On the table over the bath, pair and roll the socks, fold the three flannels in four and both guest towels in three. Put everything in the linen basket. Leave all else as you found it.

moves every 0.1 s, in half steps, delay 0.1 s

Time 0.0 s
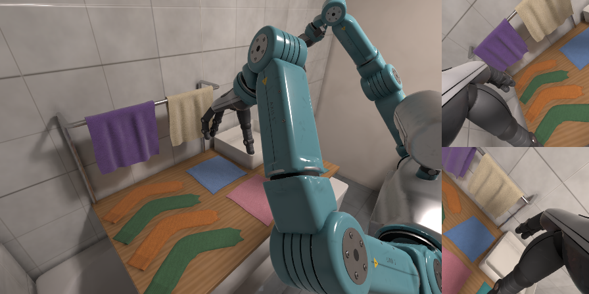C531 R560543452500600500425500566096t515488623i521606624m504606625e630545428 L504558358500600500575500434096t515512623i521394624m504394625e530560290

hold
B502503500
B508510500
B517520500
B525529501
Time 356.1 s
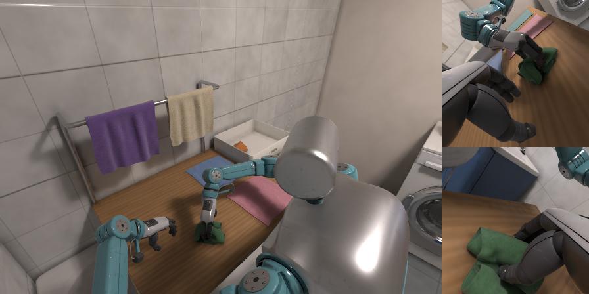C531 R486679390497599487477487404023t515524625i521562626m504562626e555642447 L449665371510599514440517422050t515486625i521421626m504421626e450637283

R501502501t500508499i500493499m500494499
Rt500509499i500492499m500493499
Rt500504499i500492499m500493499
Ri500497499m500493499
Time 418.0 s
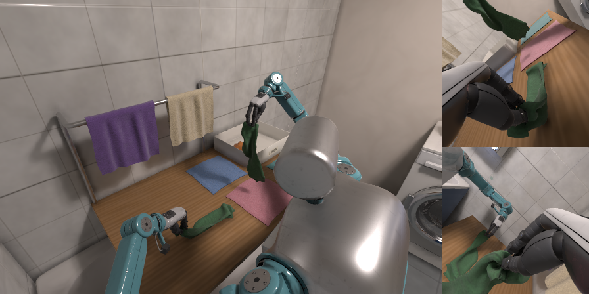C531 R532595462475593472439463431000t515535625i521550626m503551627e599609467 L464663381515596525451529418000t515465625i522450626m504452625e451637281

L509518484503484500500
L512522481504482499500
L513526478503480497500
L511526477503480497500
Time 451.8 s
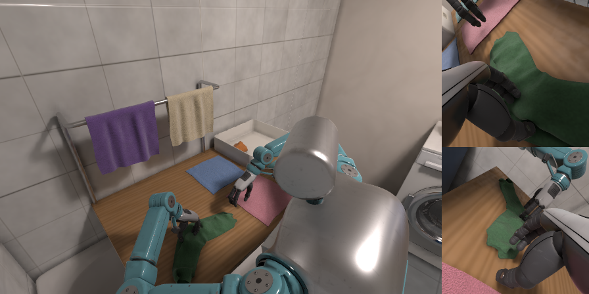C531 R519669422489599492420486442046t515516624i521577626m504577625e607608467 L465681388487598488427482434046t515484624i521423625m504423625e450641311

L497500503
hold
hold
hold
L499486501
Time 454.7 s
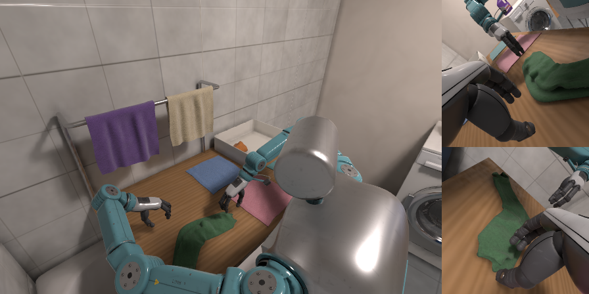C531 R508674416490599494415489449046t515516624i521577626m504577625e590606466 L440662391517598510416520450046t515484624i521423625m504423625e450632322

R475530487500508497500e461512495
R482530492502508496500
R489528494503506497500
R493522495503504497500
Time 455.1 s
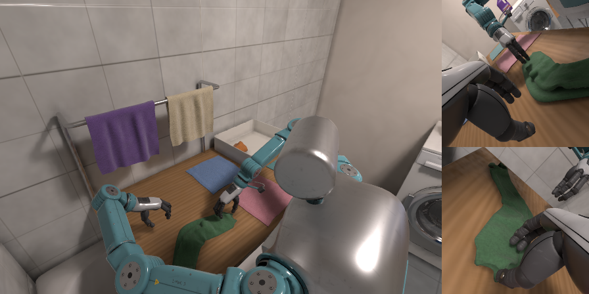C531 R504680413492600496412491454046t515516624i521577626m504577625e583609465 L439663391517598510416520450046t515484624i521423625m504423625e450632322

R495516497501504499500
hold
hold
Rt501501500
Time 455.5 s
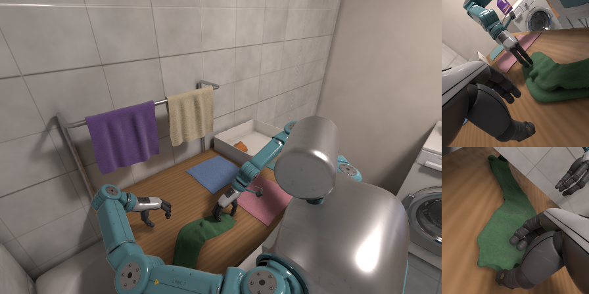C531 R503682413493600497411493456047t514516624i521577626m504577625e582610465 L440662391517598510416520450046t515484624i521423625m504423625e450632322

hold
Rt501504500i500496500m500497500
R497504500t501505500i500494500m500495500
R496504498t500505500i500494500m500495500
R496504498t500505500i500494500m500495500
R496502498i500494500m500495500
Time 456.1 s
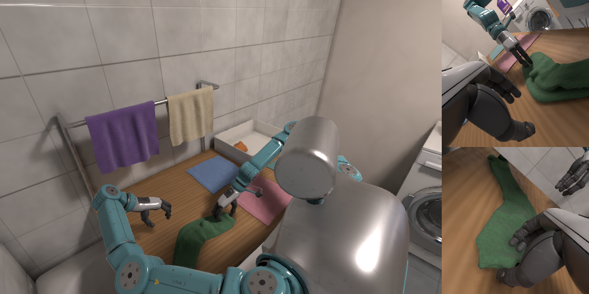C531 R502682413493600497411493456037t515519624i521571626m504572625e581610465 L440662391517598510416520450046t515484624i521423625m504423625e450632322

R495502497t500504500i500493500m500495500
R495502497t500504500i500493500m500495500
R495502497t500505500i500493499m500495500
R496502498t500505500i500493499m500495500
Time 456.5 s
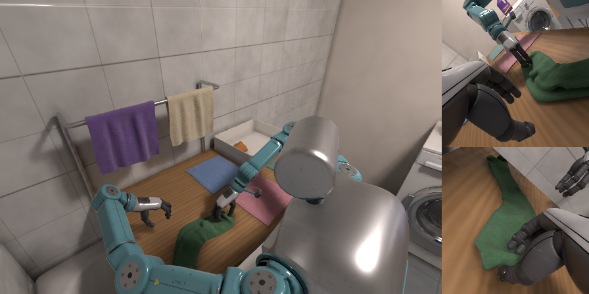C531 R501682412493600497411492456026t515524624i521564626m504566625e580611465 L440662391517598510416520450046t515484624i521423625m504423625e450632322

R496502498t500505500i500494500m500495500
R495502497t500505500i500495500m500495500
R495502497t500505500i500494500m500495500
R495502497t500505500i500494500m500495500
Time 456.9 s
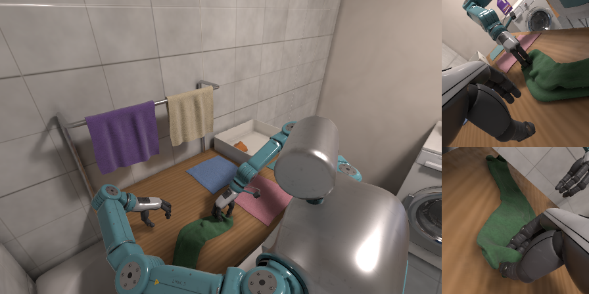C531 R500682411493600497411492456014t515529625i521557626m504559625e579611464 L440662391517598510416520450046t515484624i521423625m504423625e450632322

R495502497t500506500i500494500m500495500
R495502497t500506500i500493499m500495500
R495502497t500507500m500495500
R495502497t500503499m500494500
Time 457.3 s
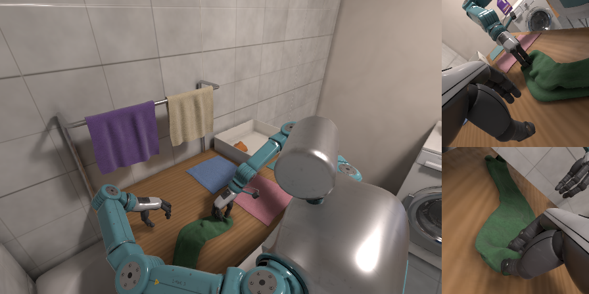C531 R498682411493600497411492456005t515532626i521551626m504554626e577611464 L440662391517598510416520450046t515484624i521423625m504423625e450632322

Ri500496499m500494500
Rt500508498i499497499m501499499
Rt501514497i499495498m501499498
Rt501516496i499494498m501498498
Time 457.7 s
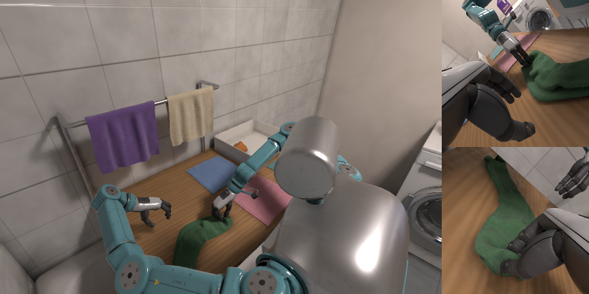C531 R498682410493600497411492456004t515531626i521549625m504551626e577611464 L440662391517598510416520450046t515484624i521423625m504423625e450632322

hold
Rt501515496
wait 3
R503496503500500497500
R507490507502500496500
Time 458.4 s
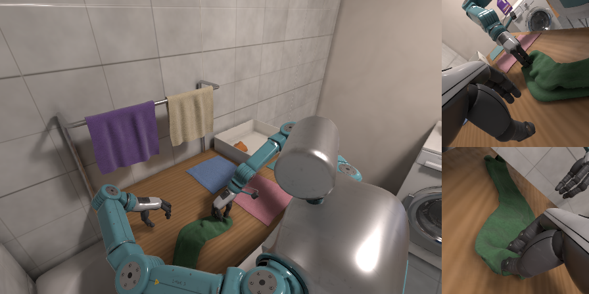C531 R498682410493600497411493456003t515533626i521550625m504552626e577610464 L440662391517598510416520450046t515484624i521423625m504423625e450632322

R512486513503500495500
R516482518505498490500
R520482522506498489500
R517484522506500486500e504468496
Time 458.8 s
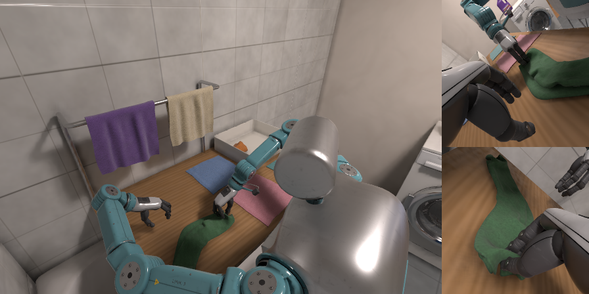C531 R501679414499600500411499455003t515533626i521550626m505552626e579605464 L440662391517598510416520450046t515484624i521423625m504423625e450632322

R508484515508500482500
R493480504511500479500
R478484493513500478500
R468490485511500479500
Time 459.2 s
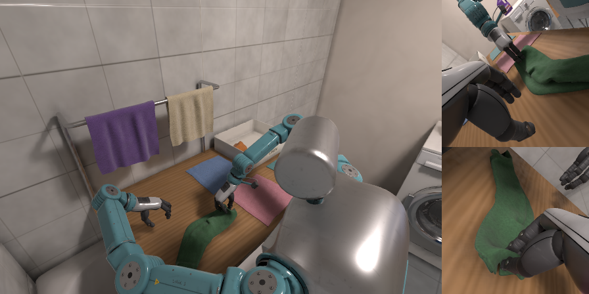C531 R502675416512599506411514456003t515533625i521550626m505553626e573599460 L440662391517598510416520450046t515484624i521423625m504423625e450632322

R466500483510500481500
R466508483508500485500
R468514483505500490500
R471518486
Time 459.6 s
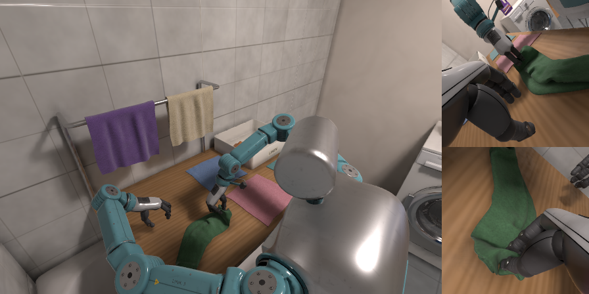C531 R495676413525596512414528457003t515534625i521550626m505553626e560599454 L440662391517598510416520450046t515484624i521423625m504423625e450632322

R475520487498500507500e479510489
R481518490495500512500e497508500
R490512495491500516500
R496506498491500516500
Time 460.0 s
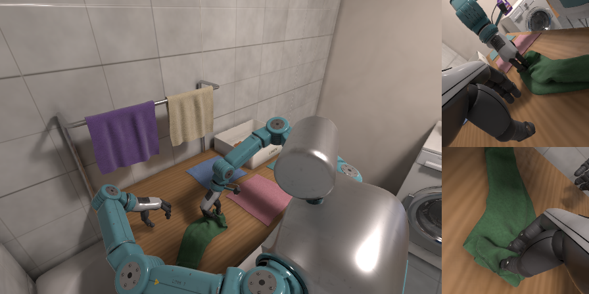C531 R490679410521597510413523456003t515534625i521550626m505553626e559601454 L439662391517598510416520450046t515484624i521423625m504423625e450632322

R500502500492500515500
R500502500494500511500
hold
hold
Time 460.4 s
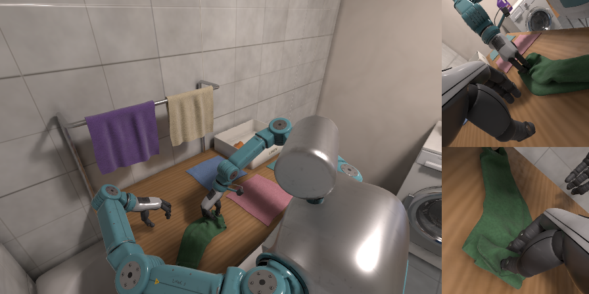C531 R490680410511599505411512455002t515534625i521550626m504553626e562603456 L440662391517598510416520450046t515484624i521423625m504423625e450632322

hold
R496500498498500504500t501511497i499496498m500498498
R495500497497500508500t500501499i500507501m499507500
R493500495495500510500t500490499i500518500m500515499
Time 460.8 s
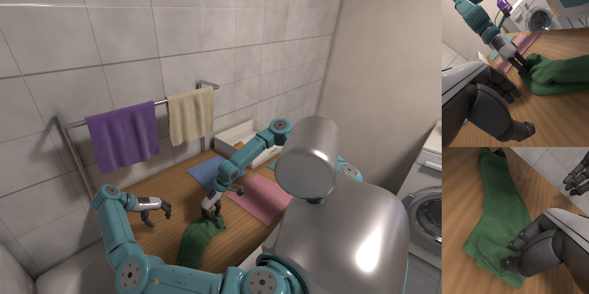C531 R489680410508600504411509455004t515535625i521553626m504555626e562604456 L440662391517598510416520450046t515484624i521423625m504423625e450632322

R492500497495500510500t500486499i500520499m500515499
R492498497495500510500t500486500i500516499m500513500
R492498497495500510500t500490499m500507500
R493500495497500508500t500494500i500502500
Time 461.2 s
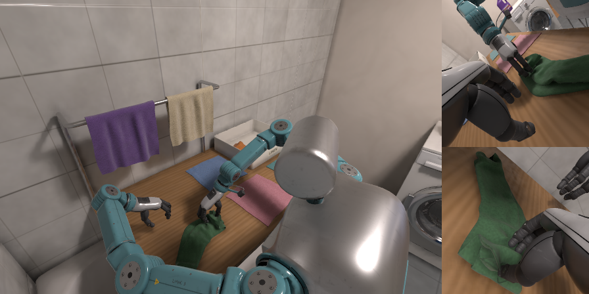C531 R487680409501600500411501455037t515520624i521573625m504572625e564605458 L440662391517598510416520450046t515484624i521423625m504423625e450632322

R493500495497500508500t500499500
R493500495495500510500t500502500
R492500497495500510500t500503500
R492500497494500508500
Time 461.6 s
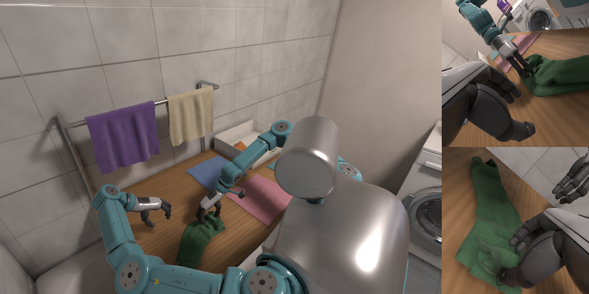C531 R485680408495600498411494455038t515519624i521573625m504573625e565607458 L440662391517598510416520450046t515484624i521423625m504423625e450632322

R492500497494500508500t500505500i500497500m500498500e503508503
R493500498495500510500t501508499i500495499e507506505
R493500498497500508500m500497499
Rt500504500m500498500
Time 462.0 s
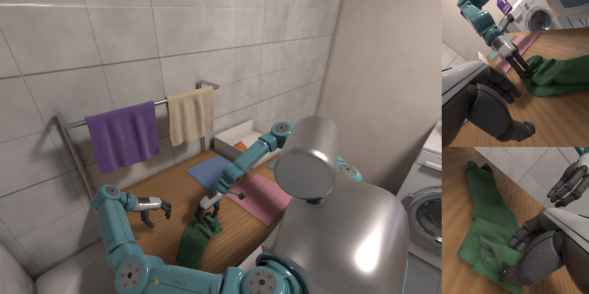C531 R483680407489599494412487455029t516526623i521568624m504571625e566609459 L440662391517598510416520450046t515484624i521423625m504423625e450632322

R499500499500500503500t499500500
Rt500499500
Ri500500501m500499500
R499500499t500499501
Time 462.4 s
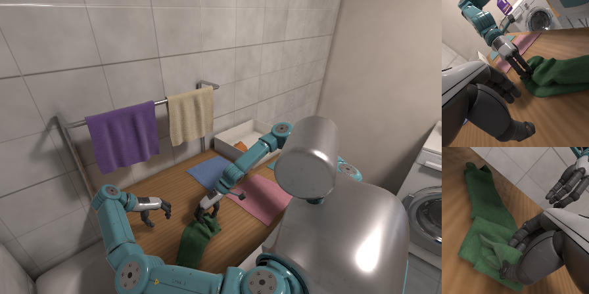C531 R483679407487599494412486455028t515526623i521568625m504569625e566610459 L440662391517598510416520450046t515484624i521423625m504423625e450632322

R490500495497500503500t500497501i500502501m500502500
R482500492495500507500t500493500i500506500m500506500
R477500489494500511500t500492500i500508500m500508500
R475494487492502515500t500493500i500507500
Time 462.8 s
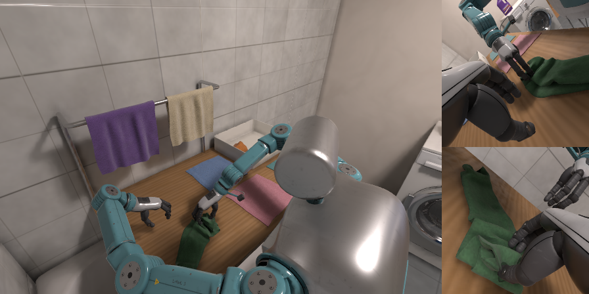C531 R480679405483598491412481456039t515520624i521573625m504574625e565612459 L440662391517598510416520450046t515484624i521423625m504423625e450632322

R485476492495500512500t500495500
R497462500498500507500
R512460505498500504500
R525472513t500501500
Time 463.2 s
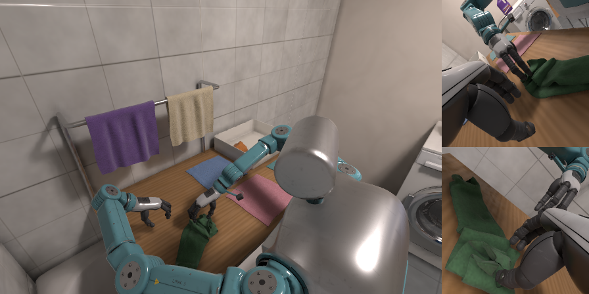C531 R479673405477597489414474457047t515515624i521577625m504577625e568612460 L440662391517598510416520450046t515484624i521423625m504423625e450632322

R536482519499500501500e537482515
R540492521
R543496521
R544496522
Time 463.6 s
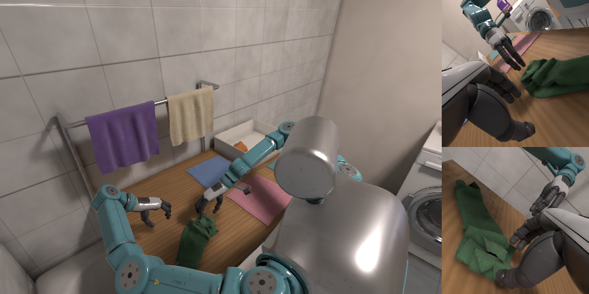C531 R487670409476596488414473457046t515516624i521577625m504577625e577609464 L440662391517598510416520450046t515484624i521423625m504423625e450632322

R544498522
R543500521499500501500
R539500519
R533500516
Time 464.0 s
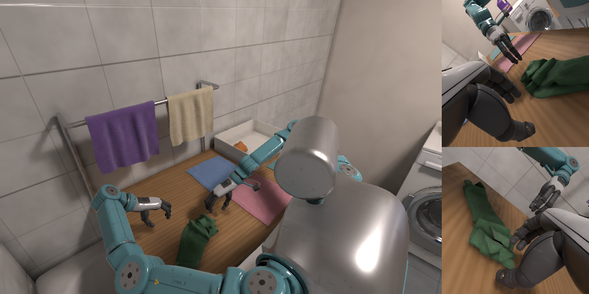C531 R496670413475596487414472457046t515516624i521577625m504577625e587609466 L440662391517598510416520450046t515484624i521423625m504423625e450632322

R525500513
R516500509
R510500505
hold
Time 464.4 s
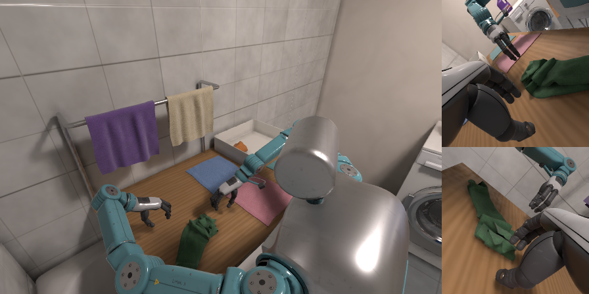C531 R500670415475596487414472457046t515516624i521577625m504577625e592608467 L440662391517598510416520450046t515484624i521423625m504423625e450632322

hold
hold
R492500494501498499500t500494500i500506500m500506500
R484500488501496499500t500492500i500508500m500508500e469484493
R476500482502494496500e455480489
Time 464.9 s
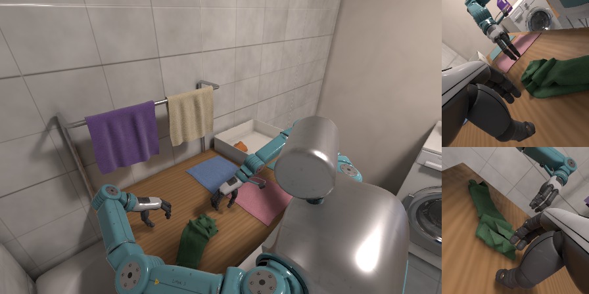C531 R499670415476596488414473456052t515513624i521581625m504581625e589607466 L440662391517598510416520450046t515484624i521423625m504423625e450632322

R469500477503492495500
R466502474503490495500
R465502473504488496500
R465506473506486495500
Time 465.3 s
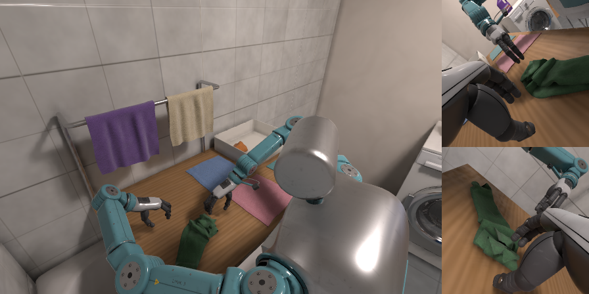C531 R493670410480597488416477450061t515509624i521585625m504585625e577603463 L440662391517598510416520450046t515484624i521423625m504423625e450632322

R465510475505484493500
R470518479503484492500
R478524482505486493500
R488530489504492496500e470514487
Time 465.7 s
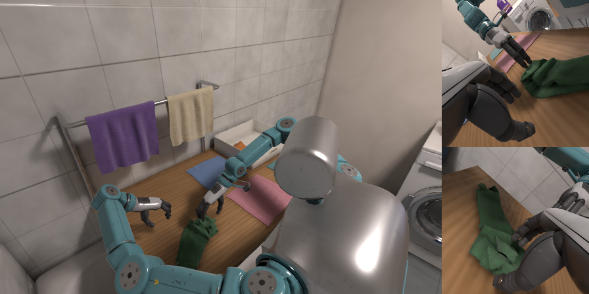C531 R486673404487599490422483440061t515509624i521585625m504585625e567606459 L440662391517598510416520450046t515484624i521423625m504423625e450632322

R495532497503498497500
R499526499
R500518500
hold
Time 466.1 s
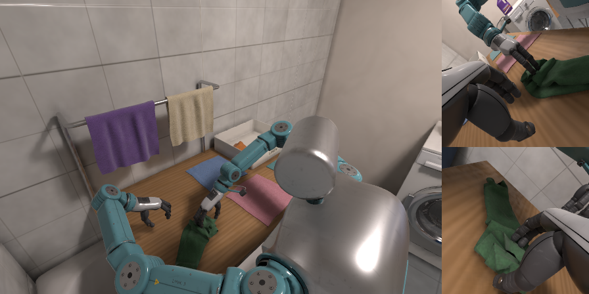C531 R485679403489599491423486438061t515509624i521585625m504585625e564608458 L440662391517598510416520450046t515484624i521423625m504423625e450632322

R500502500
hold
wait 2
R499502499t500504500i500498500m500498500
R497502497t500506500i500495500m500495500
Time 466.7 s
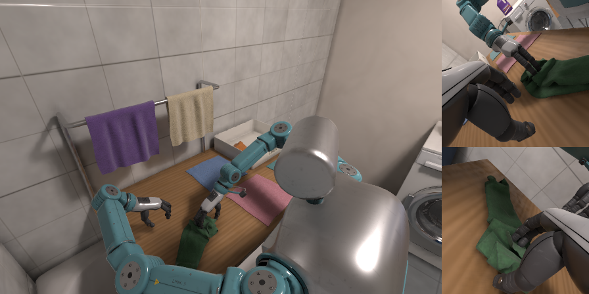C531 R485680403489599491423486438061t515509624i521585625m504585625e564608458 L440662391517598510416520450046t515484624i521423625m504423625e450632322

R496502498t500506500
R496500498t500505500i500495500m500495500
R497500497t500504500i500495500m500495500
R496502496t500504500i500495500m500495500
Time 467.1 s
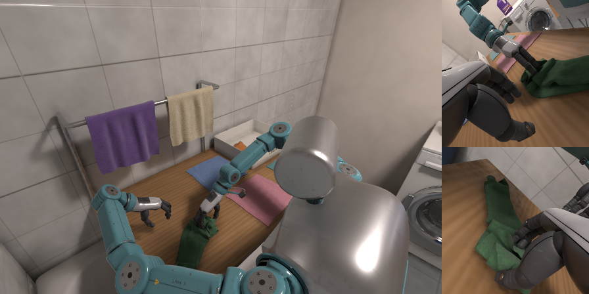C531 R484680403489599491423486438047t515516624i521578625m504578625e563608458 L440662391517598510416520450046t515484624i521423625m504423625e450632322

Rt500503500i500495500m500495500
R496500498t500503500i500495500m500495500
R496500498t500504500i500495500m500495500
R496500496i500495500m500495500
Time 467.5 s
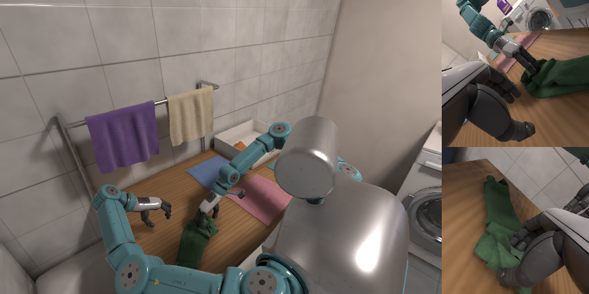C531 R483680402489599491423486438037t515520624i521572625m504572625e562608457 L440662391517598510416520450046t515484624i521423625m504423625e450632322

R497500497t500504500i500495500m500495500
R496500498501500499500t500504500i500495500m500495500
R496500498t500504500i500495500m500495500
R497500497501500499500t500504500i500495500m500495500
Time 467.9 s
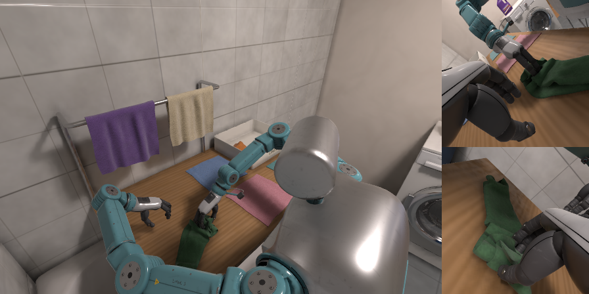C531 R482680402490599492423487438027t516524624i521566626m504566625e561608457 L440662391517598510416520450046t515484624i521423625m504423625e450632322

R497500497501500499500t500504500i500495500m500495500
R497500497501500499500t500504500i500494500m500495500
R497500497t499505500i500494500m500495500
R497500500501500499500t499505500i500494500m500495500
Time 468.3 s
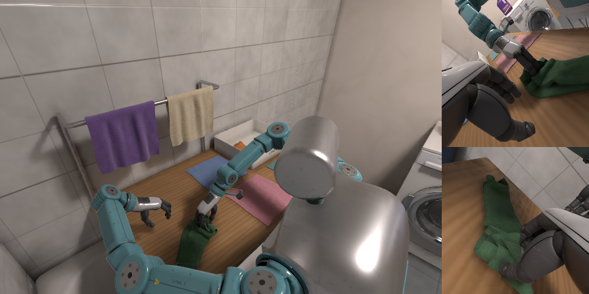C531 R482680401490599493422488438016t515528624i521559626m504559625e560608456 L440662391517598510416520450046t515484624i521423625m504423625e450632322

R497500500t500505500i500494500m500495500
R497500497501500499500t500506500i500493500m500495500
Rt500506500i500493499m500495500
Rt500507500i500492498m500494500
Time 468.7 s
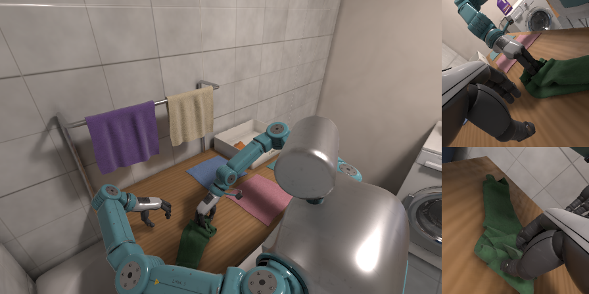C531 R481680401491599494422489438007t515532625i522553626m504554626e559607455 L440662391517598510416520450046t515484624i521423625m504423625e450632322

Rt500504499m500494499
Rm500493499
Rt501511497i499494498m500497498
Rt501516496i498493497m500497497
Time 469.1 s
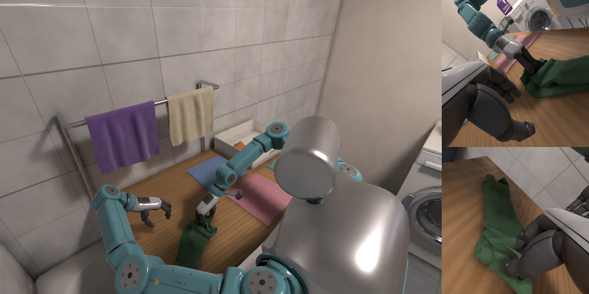C531 R481680401491599494422489438005t514530626i522550626m504551627e559607455 L440662391517598510416520450046t515484624i521423625m504423625e450632322

Ri498493497
hold
hold
Rm501495498
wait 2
R501492501
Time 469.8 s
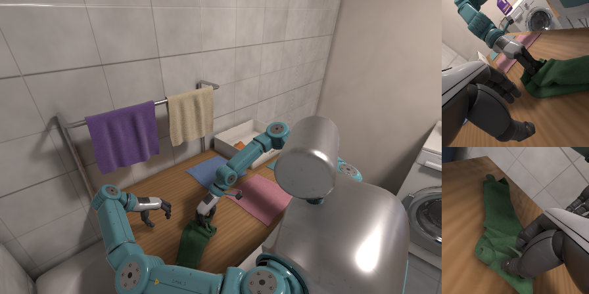C531 R481680401491599494422489438004t514533625i521551626m504553626e559607455 L440662391517598510416520450046t515484624i521423625m504423625e450632322

R503484503500500497500
R508474506502500496500
R512472511503500495500
R518474514508502491500
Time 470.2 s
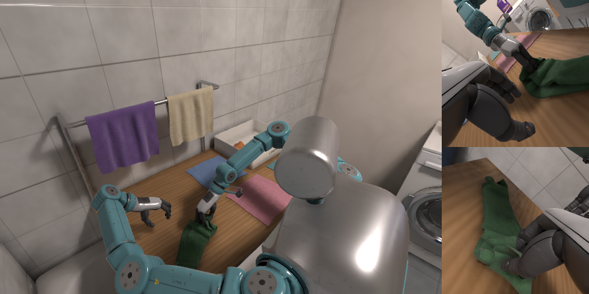C531 R483676402493600494422491438004t514533625i521551626m504553626e561605456 L440662391517598510416520450046t515484624i521423625m504423625e450632322

R522482518511502485500e502462493
R523486520514502482500e500464492
R524490521514502482500e502472493
R527494521514504482500
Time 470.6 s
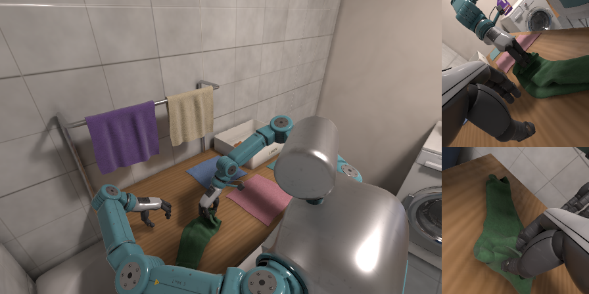C531 R488672406504600503421505439004t514533625i521551626m504552626e562598455 L439662391517598510416520450046t515484624i521423625m504423625e450632322

R528498523512504484500
R528498523512502484500
R528500523512502484500
R527502521512502484500
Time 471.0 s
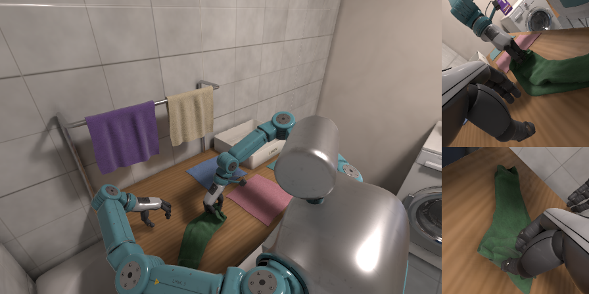C531 R494672411516598512421520442004t514532625i521551626m504552626e563594454 L440662391517598510416520450046t515484624i521423625m504423625e450632322

R527506521512502484500
R527506524512502484500
R527506521511502485500
R524508518509502486500e496486493
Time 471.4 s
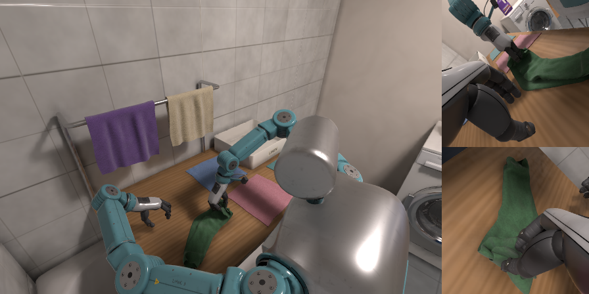C531 R501673416528594519423534445004t514532626i521551626m504552626e563592454 L440662391517598510416520450046t515484624i521423625m504423625e450632322

R520510517509502486500
R515506514508502491500
R511504509506500495500
R505502503503500497500
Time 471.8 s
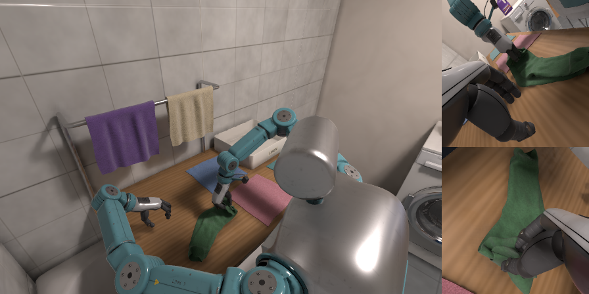C531 R505674420535590524426543449004t514532626i521550625m504551626e563590452 L439662391517598510416520450046t515484624i521423625m504423625e450632322

hold
hold
hold
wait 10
R497500500503500495500
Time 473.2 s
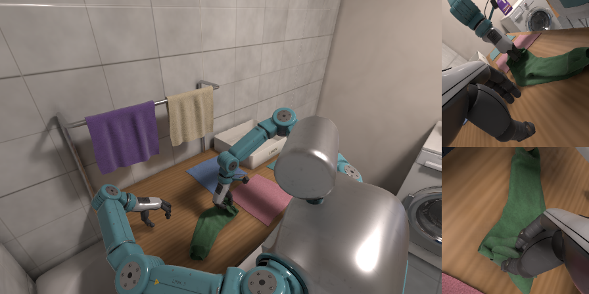C531 R506674420536590525426544449004t514532626i521550625m504551626e562590452 L440662391517598510416520450046t515484624i521423625m504423625e450632322

R496502498508498491500
R493502493511496485500
R492502491514496480500
R488504489517496477500
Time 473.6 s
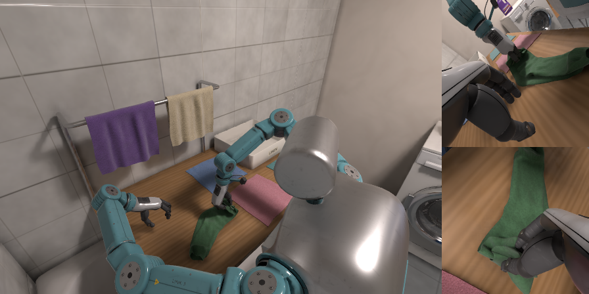C531 R505674419543585531431553451004t514532626i521550625m504551626e555590447 L440662391517598510416520450046t515484624i521423625m504423625e450632322

R486506491518496478500e447526464
R485506489518496478500e449538467
R485506489517498477500e448536460
R484508485518496476500e450528451
